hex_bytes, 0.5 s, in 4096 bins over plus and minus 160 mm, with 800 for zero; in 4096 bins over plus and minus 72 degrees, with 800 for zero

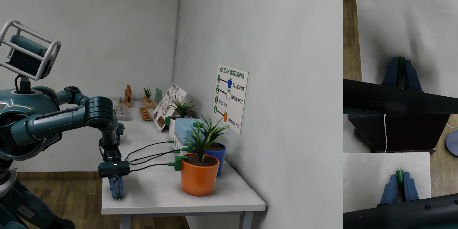R -151 569 1093, 28 75 -60, -91 0 -42, 14. L -265 568 1764, 13 74 66, 98 -1 -18, 14. Base. Camera 584, 2 23 97, 100 -8 0

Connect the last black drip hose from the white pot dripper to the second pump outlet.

9B77E6623800800800FF19AB8056247FC800805FFE800800800
